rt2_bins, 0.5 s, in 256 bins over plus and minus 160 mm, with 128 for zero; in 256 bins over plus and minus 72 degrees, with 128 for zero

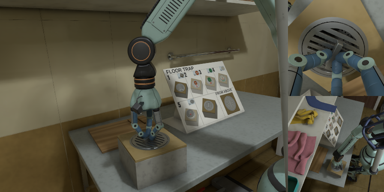R 259 294 108, 0 0 -100, 95 31 0, 4, tips 0 -15 146, 5 5 146, -6 5 145. Base. Camera -210 540 369, 86 -44 -25, -47 -88 -6

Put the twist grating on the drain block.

0 128 125 128 129 129 55 254 128 126 129 130 129 130 127 129 129 128 128 128
